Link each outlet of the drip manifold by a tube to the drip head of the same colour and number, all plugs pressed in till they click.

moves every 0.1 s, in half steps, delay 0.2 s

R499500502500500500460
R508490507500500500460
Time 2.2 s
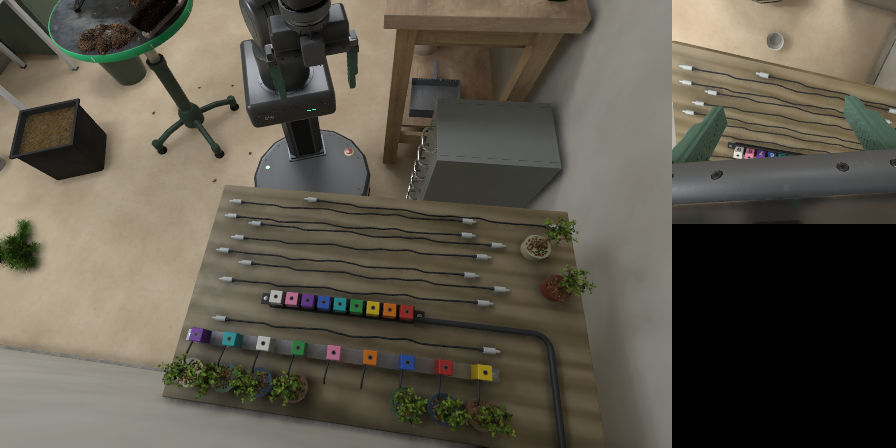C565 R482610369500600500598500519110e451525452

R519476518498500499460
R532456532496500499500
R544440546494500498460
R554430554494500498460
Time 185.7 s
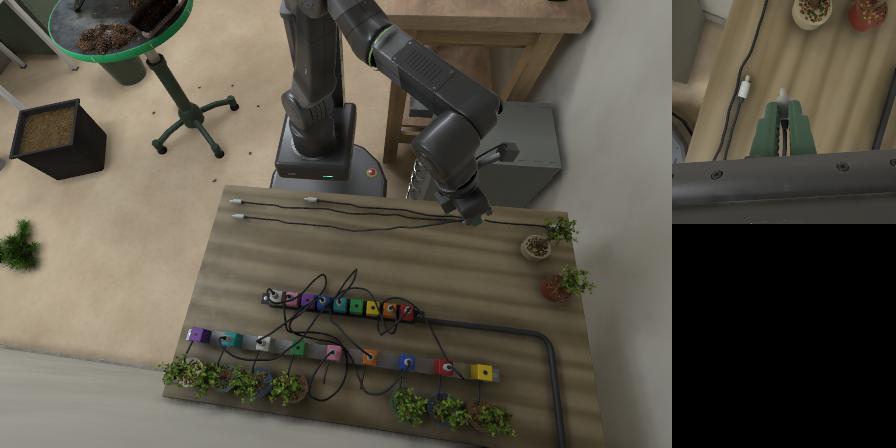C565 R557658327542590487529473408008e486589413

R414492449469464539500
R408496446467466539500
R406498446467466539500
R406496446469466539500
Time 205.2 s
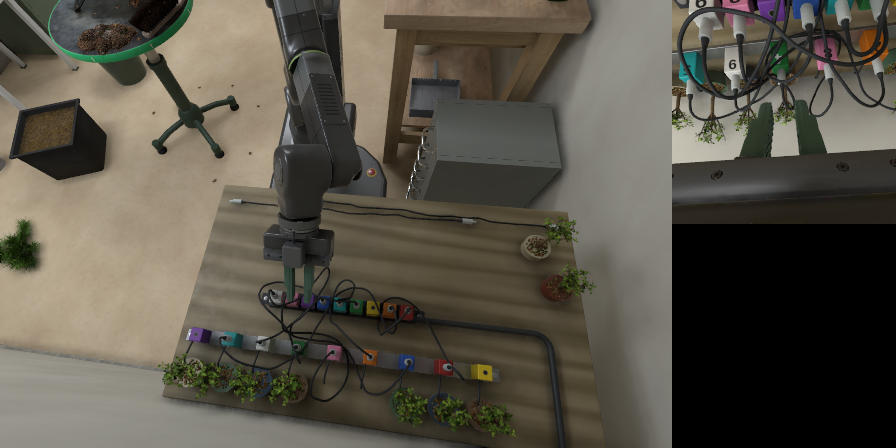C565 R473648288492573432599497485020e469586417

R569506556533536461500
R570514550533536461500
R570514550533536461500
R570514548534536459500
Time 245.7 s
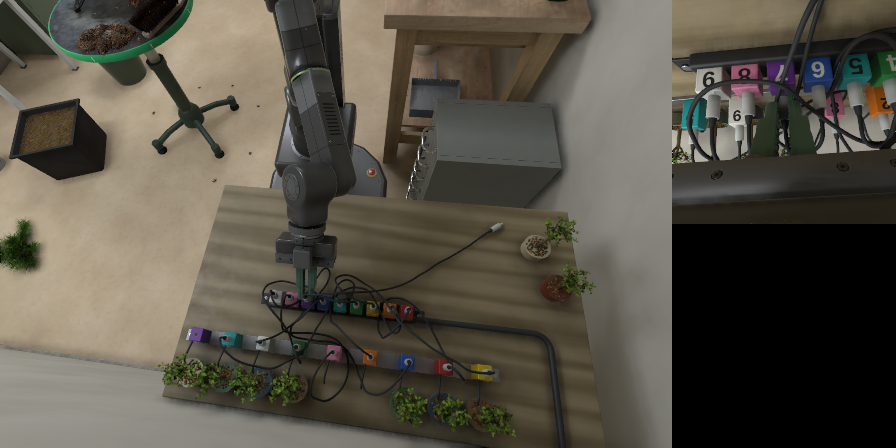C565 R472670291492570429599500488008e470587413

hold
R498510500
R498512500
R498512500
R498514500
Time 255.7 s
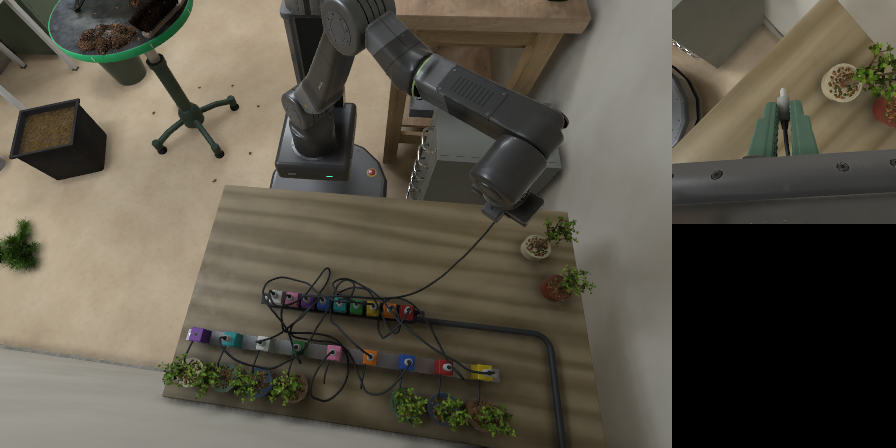C565 R573658332536592515569484429011e500598401

R381490460479490514500
R381492460479490512500
R381492458479490512500
R383492460481490514500
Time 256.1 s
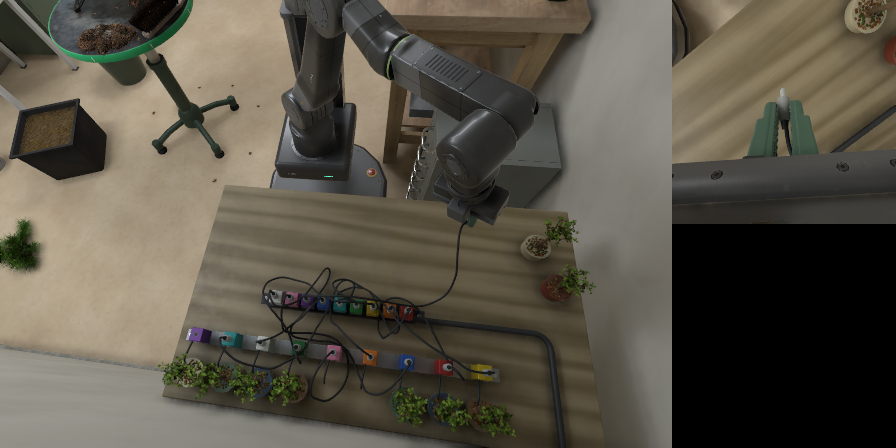C565 R549653323523597498578481440011e490593406

R383492460481490514500
R381492460479490514500
R381490460479490514500
R381490460479490514500
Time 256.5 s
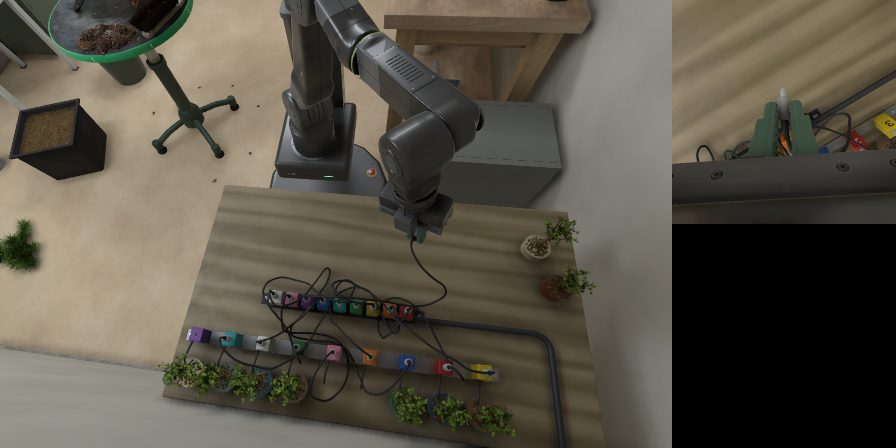C565 R523651314514598485584480450011e482590409

R381490458479490512500
R383492460479490512500
R383490460479490514500
R383490460481490514500
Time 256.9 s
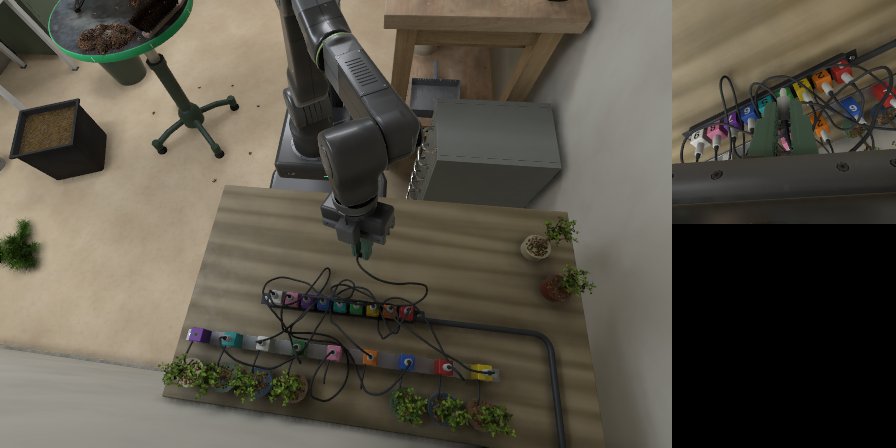C565 R501649306507596473589482458011e474588412

R383492458481490512500
R383492458479490512500
R383490460479490514500
R383490460479492514500
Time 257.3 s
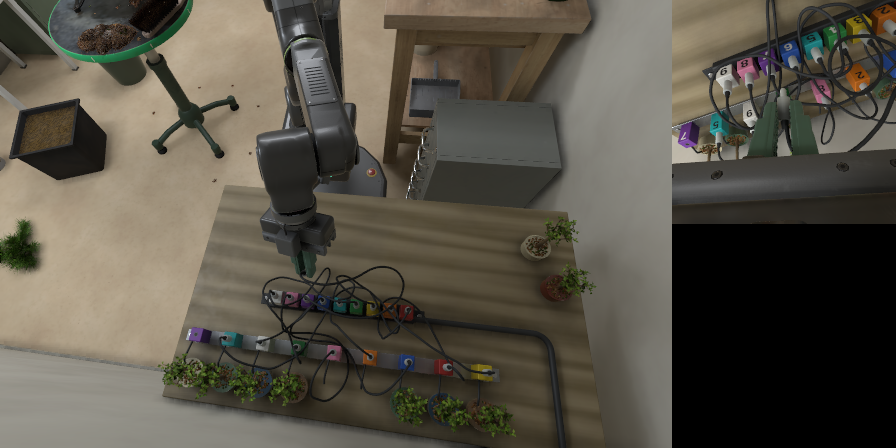C565 R472647296500591458594486470011e469587413

R383492458479492512500
R383492458479490512500
R383490460479490512500
R385492460479490512500
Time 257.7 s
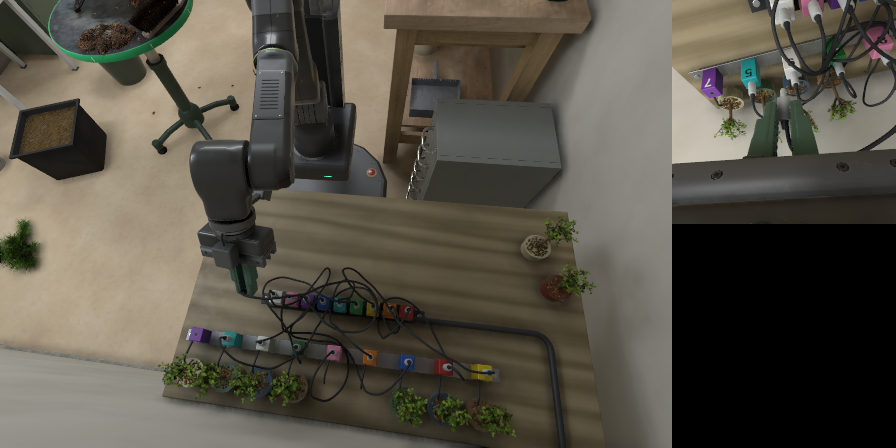C565 R446646287495583444597491478011e463587411

R401510461481492512500
R427542464485494509500
R458568472492496505500
R484576481
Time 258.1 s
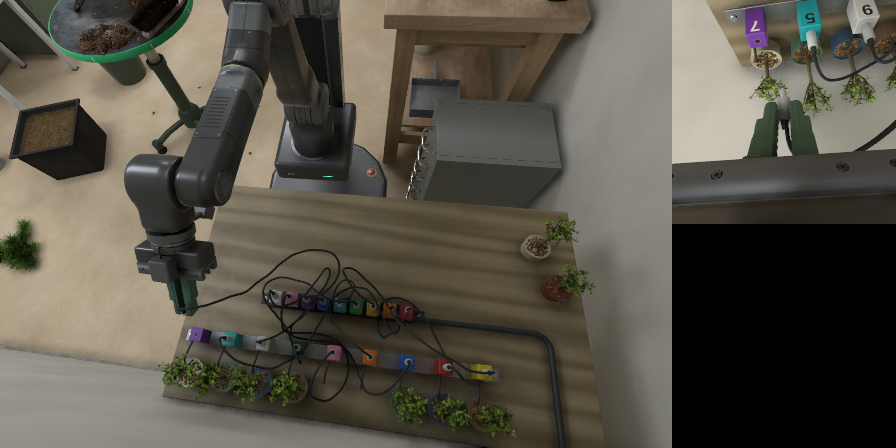C565 R422645278493573432599498487011e457590405

R499566490
R502550498
R502528502
R502510502
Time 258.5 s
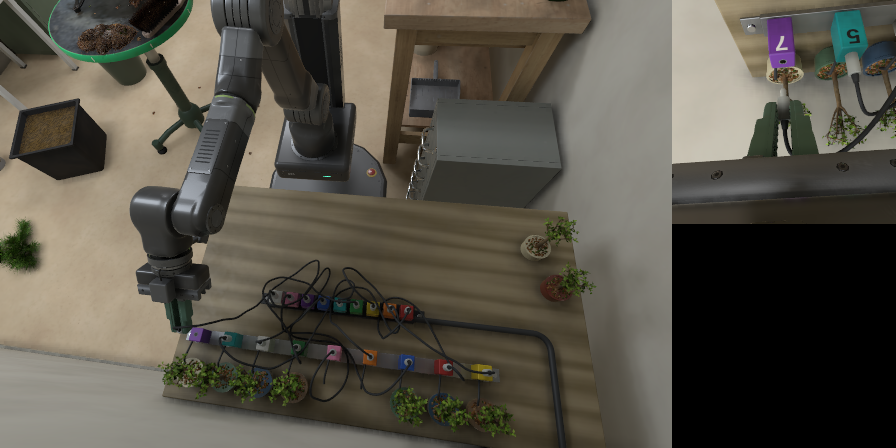C565 R416659273492571430599499489011e454593397

R502502502
hold
hold
hold
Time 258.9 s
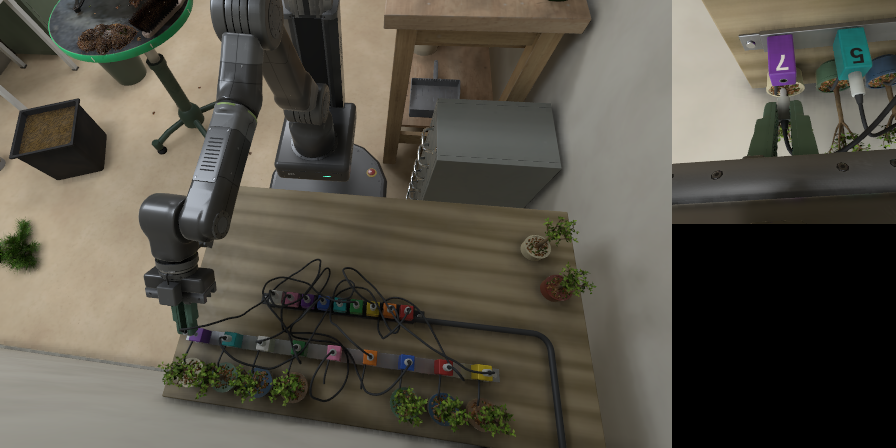C565 R416665273492571430599499489011e454593396

hold
R502498502
R504498500
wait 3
R500506502
R498512502
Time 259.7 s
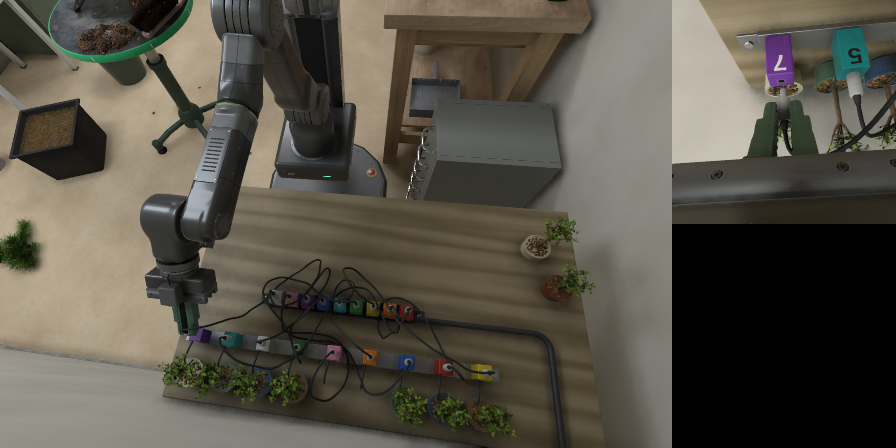C565 R417665273492571430599499489011e454593396

R498514502
R500510502
R500508502
R500510500
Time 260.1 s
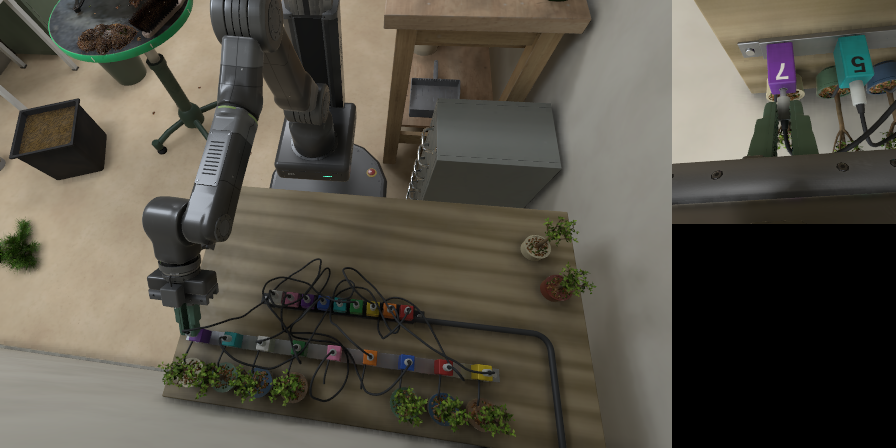C565 R417667273493570429599499489011e454594395

hold
hold
R500514500
R500520500
R500528500
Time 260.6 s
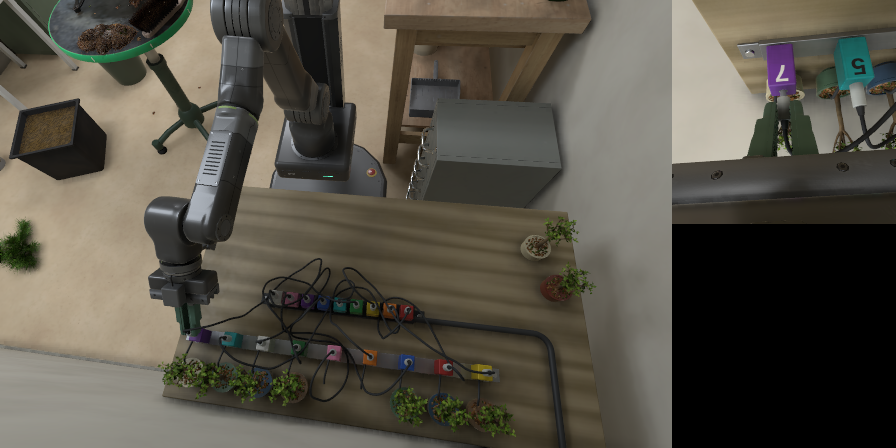C565 R417667273492570429599499489011e454594395

R500534498
R500542498
R500548498
R500548496
